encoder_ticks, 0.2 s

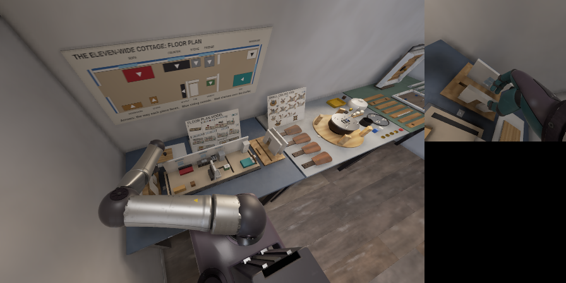R joints -67 81 -63 88 115 78 -118, 482 349 172, 0 0 -100, 0 100 0, 23, tips 15 28 124, 23 66 125, 7 65 125, -10 40 66, -21 39 60. Torso joints 882. Base. Camera 13 129 943, 58 -23 -78, -36 -93 0
1283,2970,1329,3047,3360,2940,703,23,15,28,124,23,66,125,7,65,125,-10,40,66,-21,39,60,882,0,0,2048

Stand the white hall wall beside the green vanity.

1288,3004,1342,3033,3389,2930,693,23,15,28,124,23,66,125,7,65,125,-10,40,66,-21,39,60,885,0,0,2048
